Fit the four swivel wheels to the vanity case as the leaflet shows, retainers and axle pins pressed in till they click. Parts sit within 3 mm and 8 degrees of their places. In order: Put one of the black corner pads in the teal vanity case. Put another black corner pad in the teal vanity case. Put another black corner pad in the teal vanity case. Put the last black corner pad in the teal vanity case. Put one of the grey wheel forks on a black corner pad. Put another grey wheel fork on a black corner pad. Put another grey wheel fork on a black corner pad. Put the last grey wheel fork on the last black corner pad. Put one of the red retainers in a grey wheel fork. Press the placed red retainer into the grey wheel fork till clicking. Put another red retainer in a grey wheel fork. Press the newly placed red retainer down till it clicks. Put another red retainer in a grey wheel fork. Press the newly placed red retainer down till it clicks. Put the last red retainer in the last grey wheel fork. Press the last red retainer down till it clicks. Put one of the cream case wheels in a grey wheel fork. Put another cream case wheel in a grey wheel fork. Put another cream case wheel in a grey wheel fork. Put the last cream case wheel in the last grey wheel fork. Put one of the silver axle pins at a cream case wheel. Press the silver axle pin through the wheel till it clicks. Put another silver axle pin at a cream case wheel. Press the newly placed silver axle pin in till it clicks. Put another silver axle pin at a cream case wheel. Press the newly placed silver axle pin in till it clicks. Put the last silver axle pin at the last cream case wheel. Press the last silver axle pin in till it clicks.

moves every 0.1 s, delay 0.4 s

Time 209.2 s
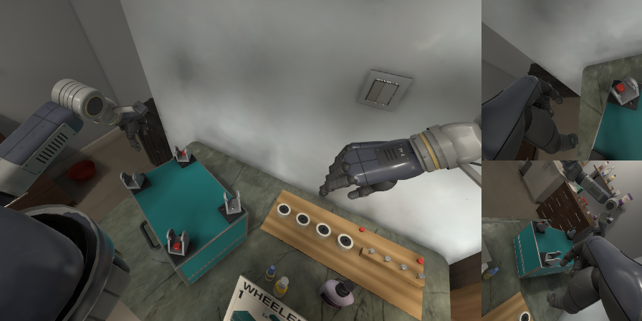C547 R553588306481596519402481500030t515516624i515578625m506543575r490540566l478539560e628567239 L424612371500600500499500400036t516489625i515418625m506457574r490460566l478461559e387580277

R554522508503518496500e499510475
R553525506503518497500e498511476
R552529504503518497500e496515479
R549532502503519496500e495515480
R546536499501520496500e494515481
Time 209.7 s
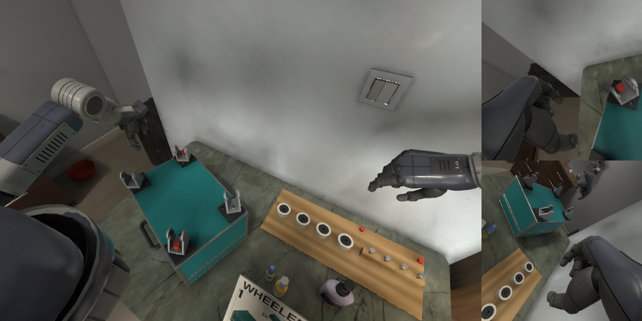C547 R581597312493596528405485528030t515516624i515578625m506543575r490540566l478539560e630572221 L424611371500600500499500400036t516489625i515418625m506457574r490460566l478461559e387579277

R544539497499520497500e495512486
R541542494498520497500e494513487
R538545492498520497500e494513488
R535547491498520497500e493514489
R533548489498519497500e493514492
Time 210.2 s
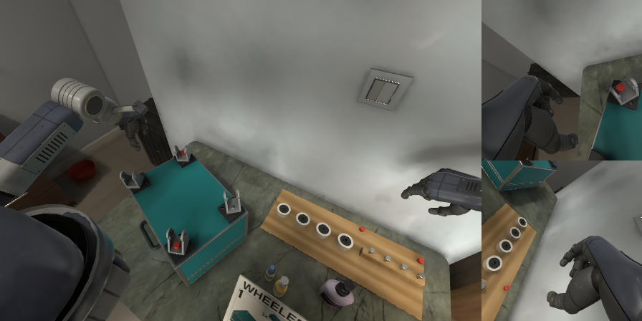C547 R609613316509594532420488558030t515516624i515578625m506543575r490540566l478539560e628580210 L424611371500600500499500400036t516489625i515418625m506457574r490460566l478461559e387580277

R532549488498519497500e493515495
R532549488498519497500e493516498
R530546490498518497500e494515502
R527541491498516497500e495514505
R521532492499513498500e495512505
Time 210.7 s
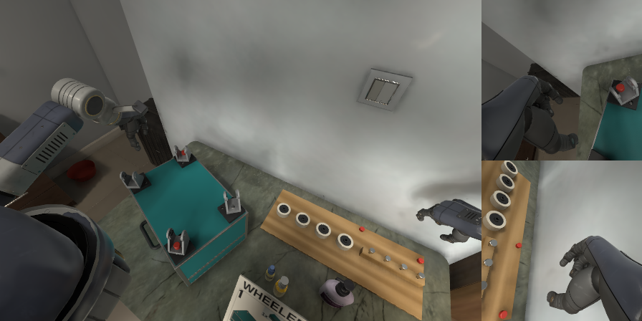C547 R633640311525595521449495586030t515516624i515578625m506543575r490540566l478539560e624587204 L424611371500600500499500400036t516489625i515418625m506457574r490460566l478461559e387580277

R515522494500509498500e496509504
R507511497500505499500
R502503498
hold
hold
